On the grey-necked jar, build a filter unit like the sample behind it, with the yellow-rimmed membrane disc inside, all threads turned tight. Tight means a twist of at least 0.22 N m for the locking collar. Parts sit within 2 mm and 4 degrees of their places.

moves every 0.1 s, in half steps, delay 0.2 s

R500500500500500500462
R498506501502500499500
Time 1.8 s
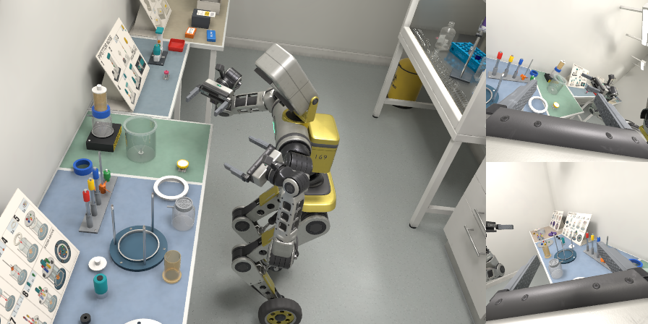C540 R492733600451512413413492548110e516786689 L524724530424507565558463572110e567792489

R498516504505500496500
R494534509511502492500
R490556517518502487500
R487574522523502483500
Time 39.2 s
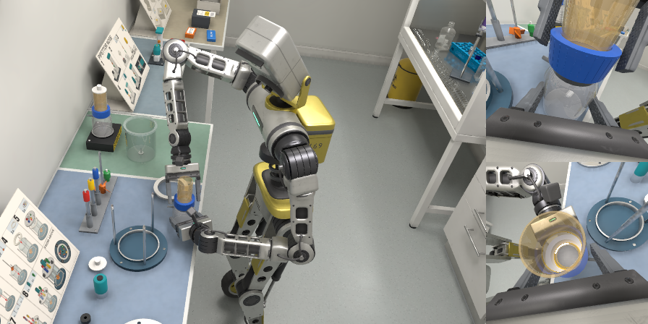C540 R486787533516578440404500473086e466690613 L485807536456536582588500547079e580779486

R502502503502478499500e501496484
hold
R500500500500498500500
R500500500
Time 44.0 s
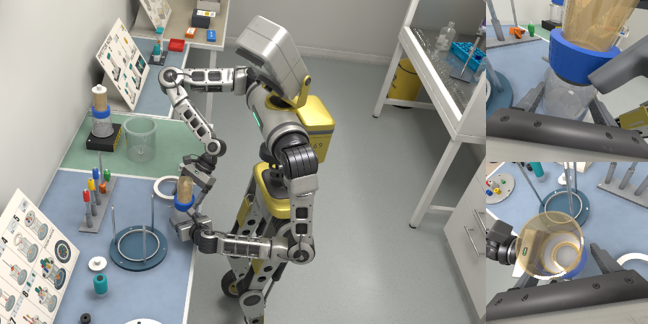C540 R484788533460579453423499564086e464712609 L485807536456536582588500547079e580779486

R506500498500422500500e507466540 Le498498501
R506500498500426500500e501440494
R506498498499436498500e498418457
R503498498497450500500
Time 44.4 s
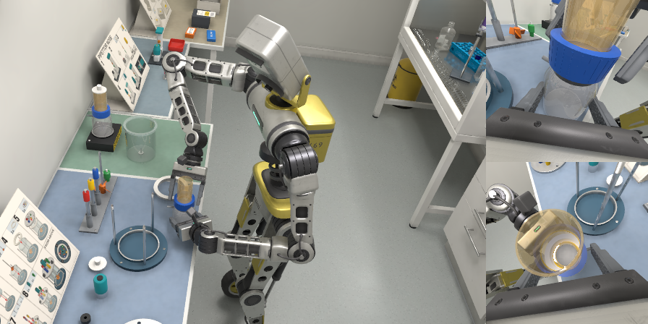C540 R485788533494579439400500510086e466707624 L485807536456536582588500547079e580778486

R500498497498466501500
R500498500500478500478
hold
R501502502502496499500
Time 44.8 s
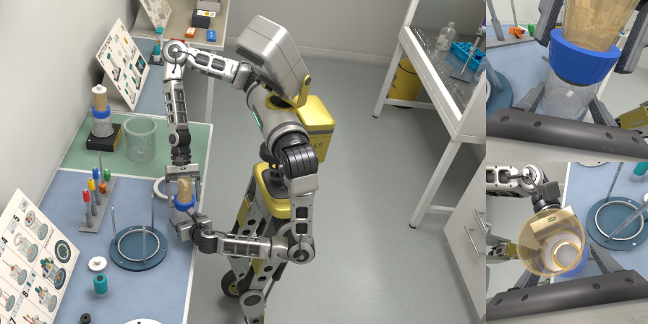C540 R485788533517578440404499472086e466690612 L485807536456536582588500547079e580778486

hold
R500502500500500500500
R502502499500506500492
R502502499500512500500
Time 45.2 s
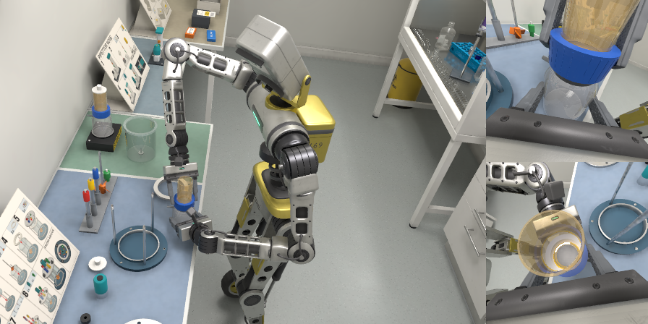C540 R485787533520578441406500467071e467686607 L484807536456536582588500547079e580778486

R502502499500524500500
R502502499502538499500
R499502498500552497500e508626589 Le502500499
R497502500499562498500
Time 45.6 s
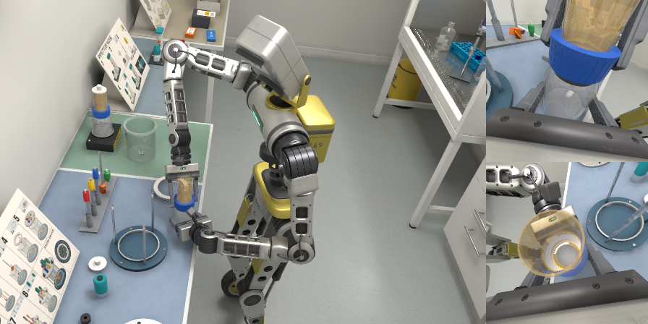C540 R486787533514579440403499476071e466693616 L485807536456536582588500547079e580778486

R497502500500566500500e516604525
R494502499499568498500
R494502499499568498500e509572471
R494502499498568501500
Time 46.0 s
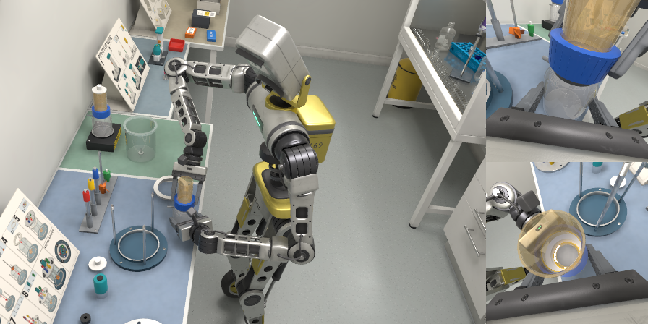C540 R485787533487579440402499520071e468719629 L485807536456536582588500547079e580778486

R496502501498568501500
R494502502500568500500e512558432
R494502502499568498500e509540424
R496502501500564500500e503516419
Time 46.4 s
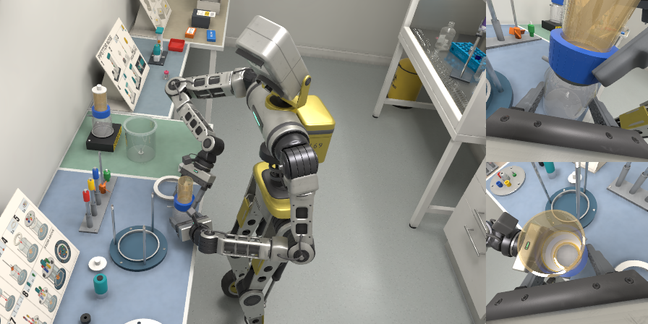C540 R485788533463578451420499560071e470734620 L485807536456536582588500547079e580778486

R497502502500554500500e500496426
R497502502500542500500e499490441
R497502502500530500500e501492460
R496502501500520500500
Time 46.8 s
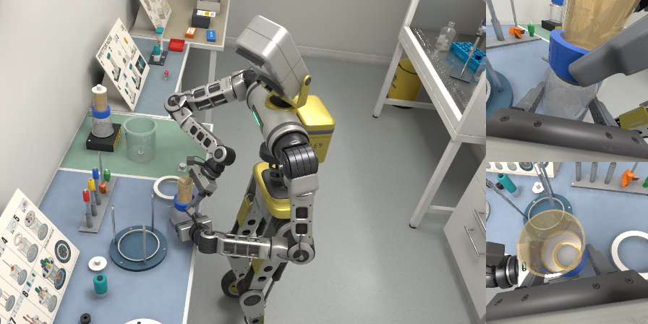C540 R484788534443579476460500592071e471738604 L485807536456536582588500547079e580778486

R497502500500510500500e501496487
Re498494494
hold
hold
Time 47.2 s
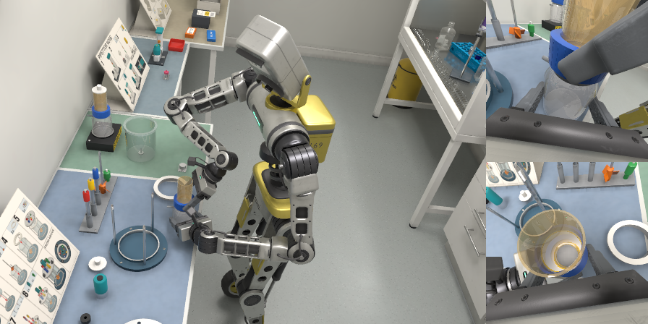C540 R484788534440579485476500597071e472737598 L484807536456536582588500547079e580778486

R497500500500500500515
hold
hold
hold
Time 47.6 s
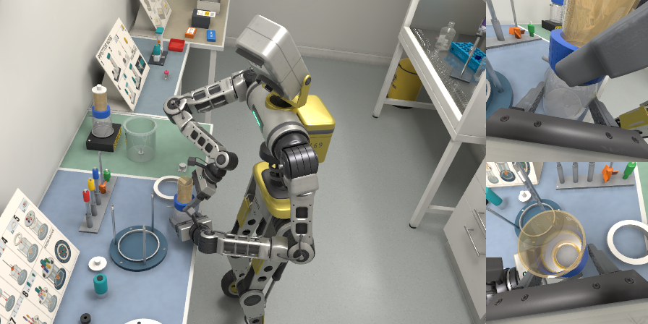C540 R484788534440579485476500597078e472737597 L484807536456536582588500547079e580778486

R500500500500496500500
R500500500500490500500e492486506
R502500499500478500500e484466509
R500500497500462500500e478450524
R500500497500448500500
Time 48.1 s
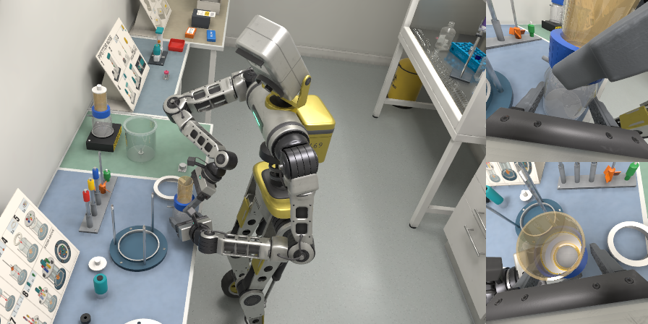C540 R484788534440578483473500596086e471736598 L484807536456536582588500547079e580778486

R502500499499434498500
R503502498499424498500
R503500498500422500500
R503500498500420500500e501448573
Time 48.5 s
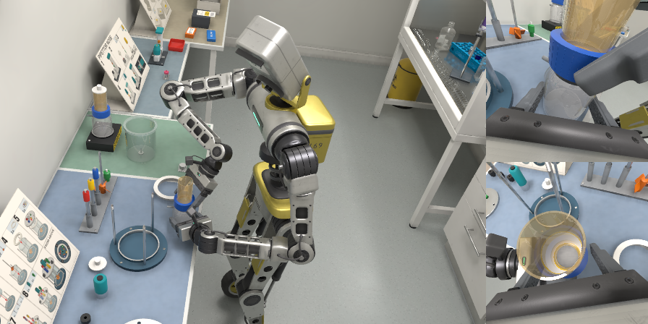C540 R484788533448578466445500583086e466725607 L485807536456536582588500547079e580778486

R504500499500420500500e507462574
R506502501500422497500e507464554
R506500498500424497500e501452519
R505498496497430500500
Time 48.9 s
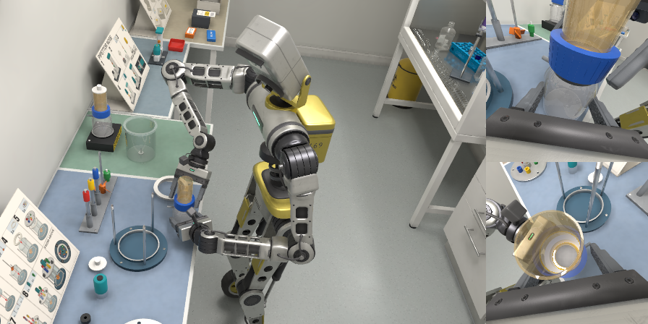C540 R485788533480579442405499531086e466715624 L485807536456536582588500547079e580778486

R505498496497442500500e493402436
R502498496498458501500
R498498497498474501500
R500498503500484500479e510442433
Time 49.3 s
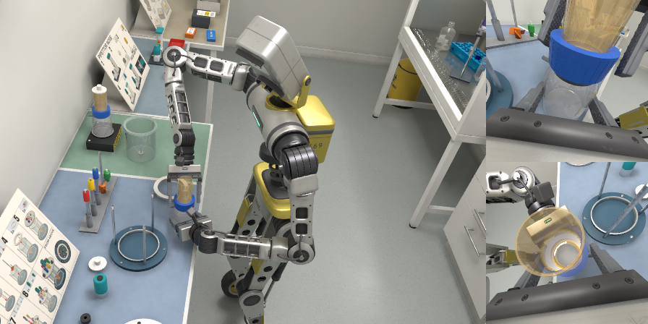C540 R486788533512579439402500481086e465699621 L485807536456536582588500547079e580779486

hold
hold
hold
R500502500502502499492
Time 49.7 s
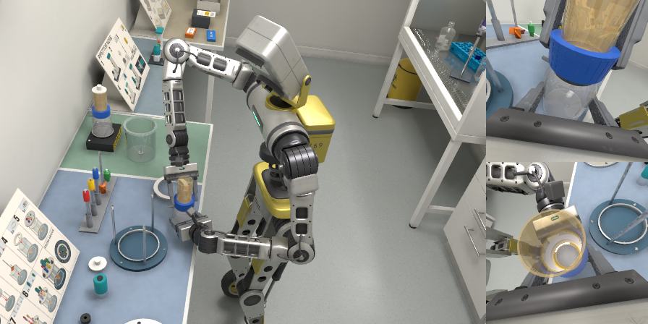C540 R486788533520578441406499467070e467686607 L484807536456537582588500547079e580778486

R500502500502508499500
R502502499500518500500e490548554
R502502499499532498500e492590588
R502502499500544497500
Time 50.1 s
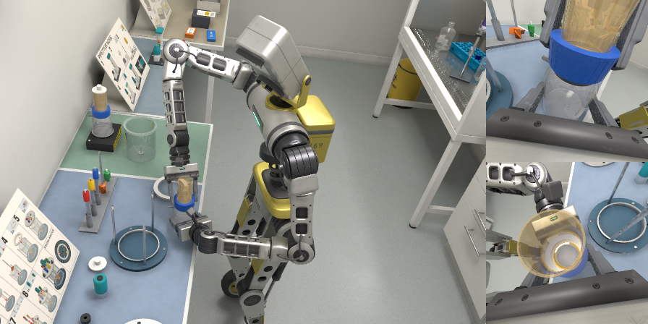C540 R486788533517579441404499471070e466688609 L484807536456536582588500547079e580778486

R500502500500556497500
R497502500499564498500
R496502501499566498500e516592508
R496502501499568498500
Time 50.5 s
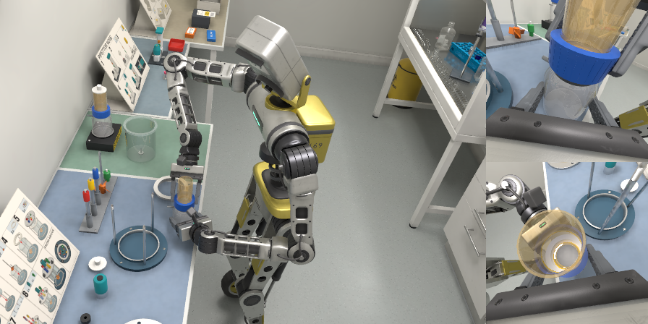C540 R485788533495579438400499507070e467711628 L485807536456537582588500547079e580778486

R496502501500568500500
R496502501500568500500e509564444
R496502501499568498500
R496502501500568500500
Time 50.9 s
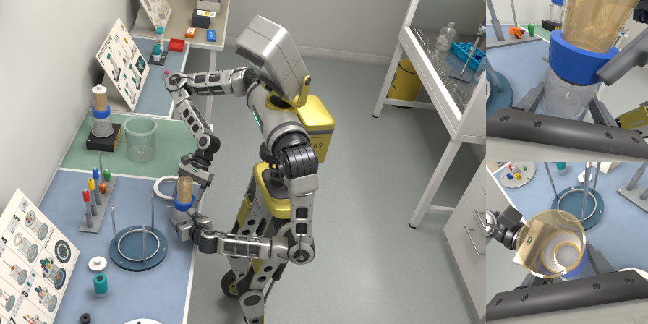C540 R485788533466578448416499555070e470730626 L485807536456536582588500547079e580778486

R497502502500564500500e507530421
R497502502500558500500e498500420
R498502501500548500500e498490432
R498500501500536500500e501492450
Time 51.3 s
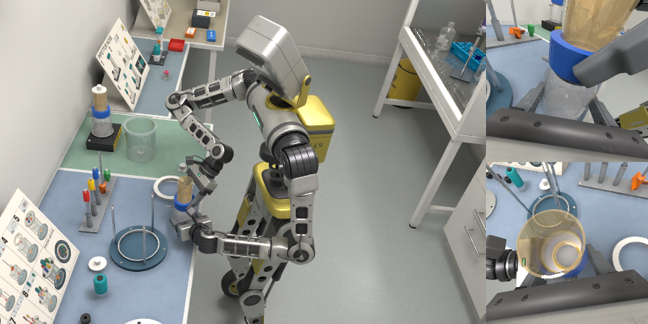C540 R484788534446579471452500588070e472740610 L485807536456536582588500547079e580778486

R498500501498522501500e499492468
R498500501498512501500
R497500500500506500500
hold
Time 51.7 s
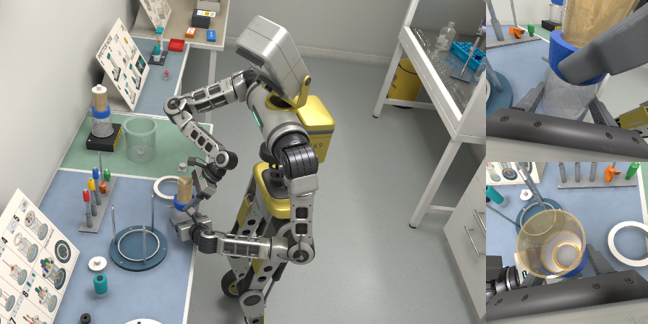C540 R484788534440578484473500596070e472738599 L484807536456536582588500547079e580778486

hold
R500500500498500501516
hold
hold
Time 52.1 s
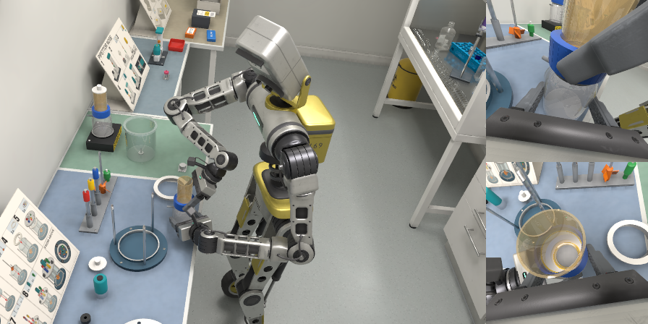C540 R484788534440579485476500597070e472738598 L484807536456536582588500547079e580779486

hold
hold
R499502498500492500500e493482500
R499502498500484500500e488472504
R502500499500470500500e482458516
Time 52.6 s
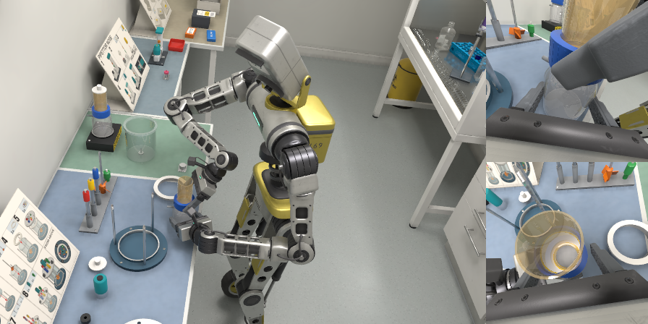C540 R484788534440578485476500597086e472738598 L485807536456536582588500547079e580779486

R502500499502456499500
R500500497502440499500
R502500496500428500500
R503500498500422500500
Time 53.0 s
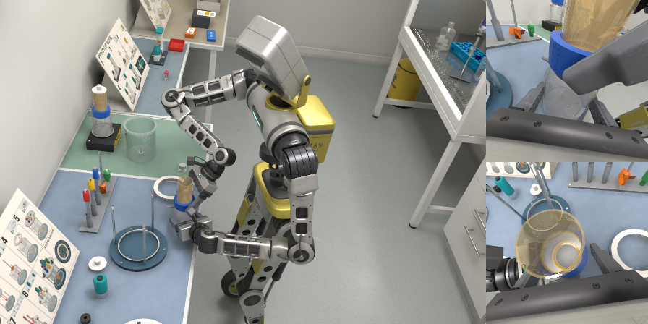C540 R484788534444578473456500590086e468730602 L485807536456536582588500547079e580778486

R503500498499420498500
R503500498499420498500e504452576
R504500499500420500500e509466563
R507500500502422499500e504460536
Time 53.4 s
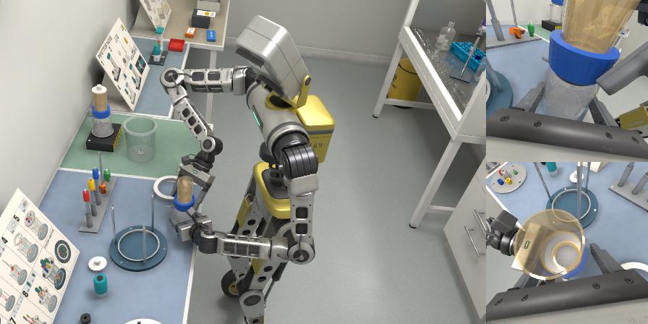C540 R484788533468579447414499551086e466718618 L485807536456536582588500547079e580778486

R506500498499426498500e497436500 Le499500498
R505498496497436500500e492414459
R505498496497450500500 Le499500506
R499498496498466501500
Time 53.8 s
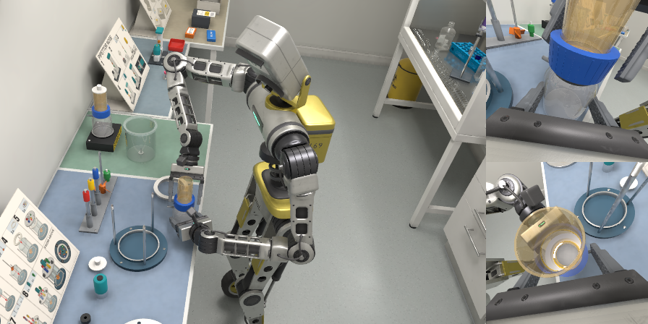C540 R485788533503579439400500496086e466708626 L485807536456536582588500547079e580778486

R497498500500480500478
R502500503502490499500e509460451
R501500502
hold
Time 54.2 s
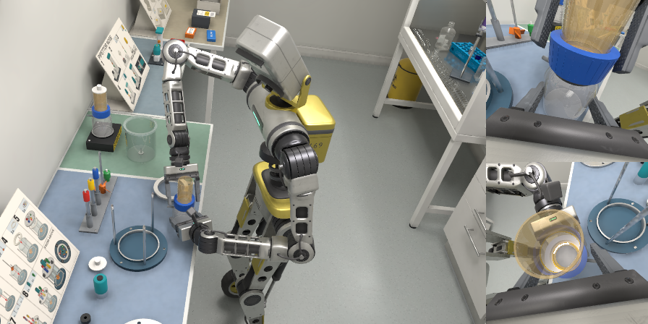C540 R485788533519578441405500469085e466688609 L485807536456536582588500547079e580778486

hold
R500500500500504500493
R500500500500512500504
R502500499499524498500e491570576
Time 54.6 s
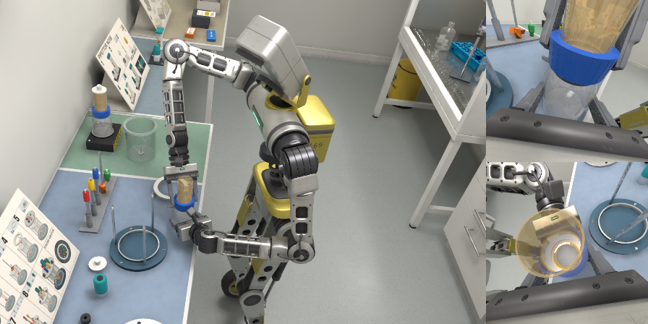C540 R486788533520578441405500467070e467687607 L484807536456537582588500547079e580778486

R502500499500538497500
R500502500502552499500e509624587 Le499500498
R498502501500560500500
R497502500499566498500e518602524
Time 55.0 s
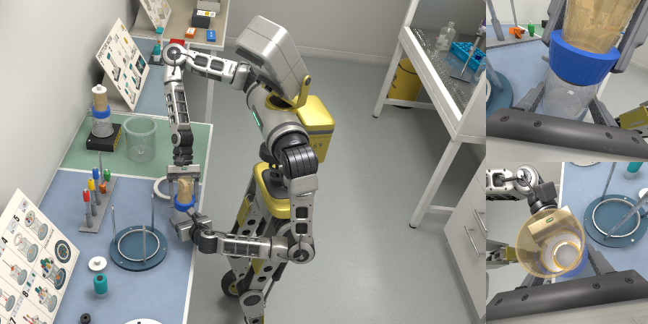C540 R485788533509579439401500485070e465701622 L485807536456536582588500547079e580779486

R496502501499568498500
R496500501499568498500
R496500501500566500500e509566454
R497500500500566500500
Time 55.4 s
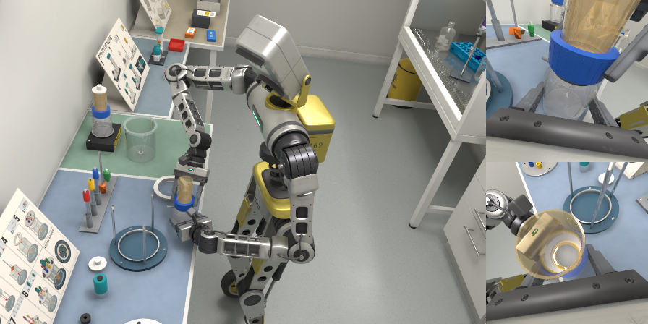C540 R485788533483579441404500527070e469724629 L485807536456536582588500547079e580778486

R497500500500566500500e511556430
R497500502498564501500e510540426
R497500502498562501500e502512422
R497500502500552500500e500496428
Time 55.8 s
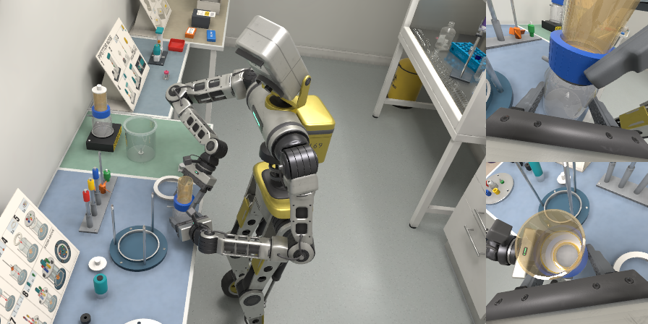C540 R484788533454579459433500574070e471738617 L484807536456536582588500547079e580779486

R498500501500542500500e499492441
R498500501500530500500e499492458
R498500501500518500500e500492476
R498500501498508501500
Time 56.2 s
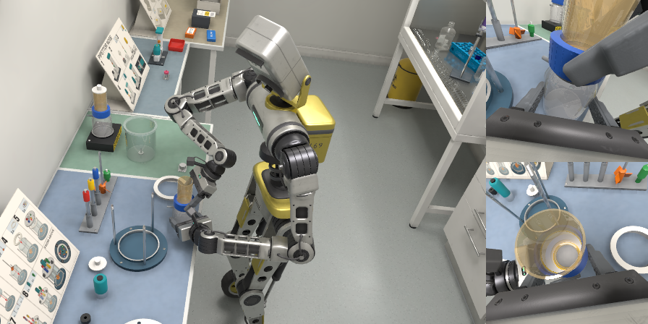C540 R484788534442579478464500593070e472739602 L484807536456536582588500547079e580779486

hold
hold
R500500500501500502516
hold
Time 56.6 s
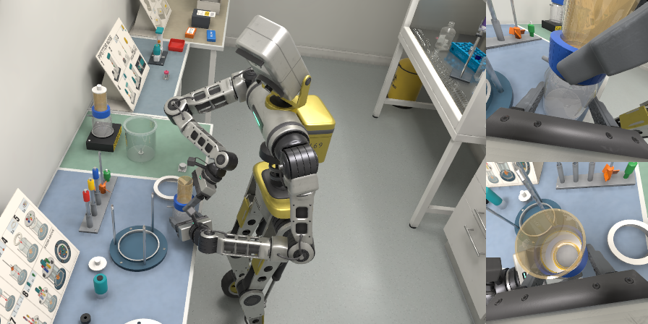C540 R484788534440579485476500597070e472738598 L484807536456537582588500547079e580778486

R500502500500500500500
hold
R500500500500496500500
R502500499500490500500e491482504
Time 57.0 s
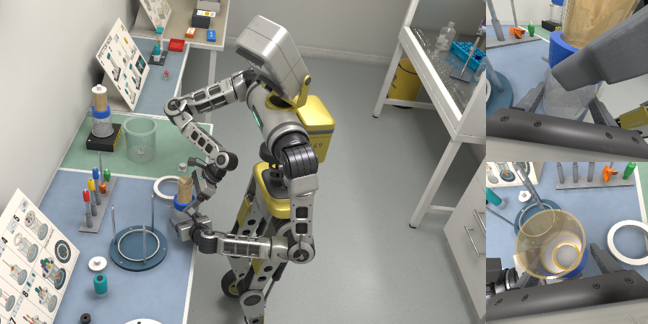C540 R484788534439578485476500597086e472739598 L484807536456536582588500547079e580778486

R499500498500478500500e481460509
R500500497500462500500
R502500499500448500500e479452545
R502500499499434498500
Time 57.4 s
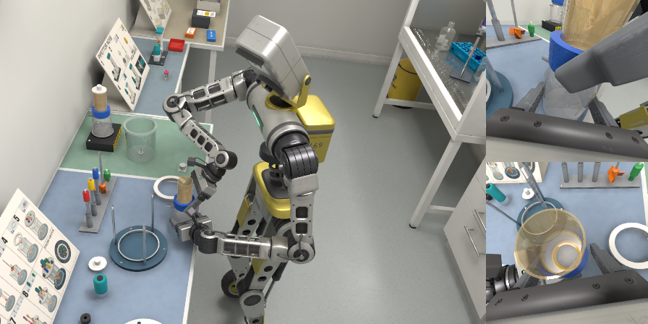C540 R484788534441578480468500595086e470734599 L484807536456536582588500547079e580778486

R502500496499424498500
R503500498500420500500
R504500499500420500500e501448573
R504500499502422499500e507466571
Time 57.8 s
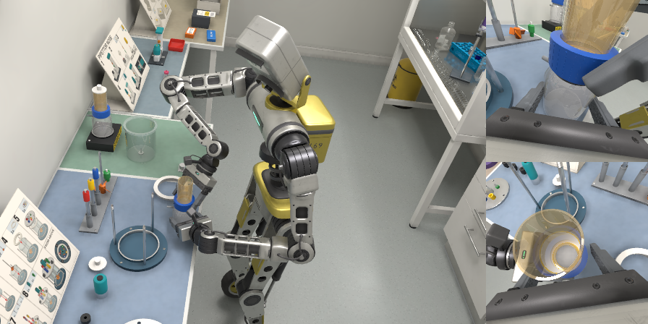C540 R484788533457578455428500569086e466723612 L484807536456536582588500547079e580778486

R506500498502422499500e507468557
R506500498499424498500e500446520
R506498498499430498500e494426482 Le499500498
R505498496499442498500e491412447
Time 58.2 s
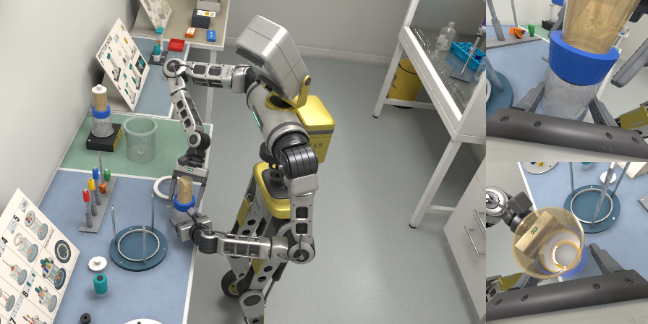C540 R485788533489579440401500517086e467714627 L484807536456536582588500547079e580778486

R501498494497458500500e497394411
R496498495497474502500
R498498501500484500478e511436430
R502500503502492499500
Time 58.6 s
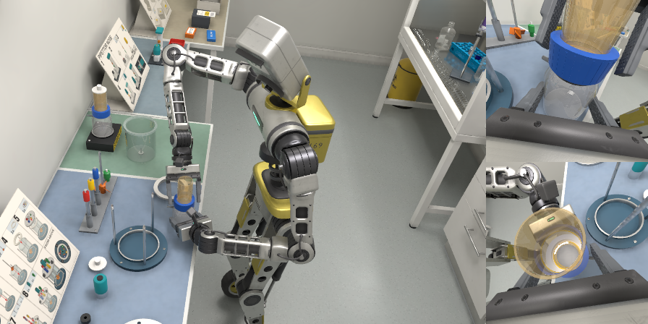C540 R486788533515579440403501477086e465695616 L484807536456536582588500547079e580779486

hold
hold
R501502502502504499500
R501502502502508499493
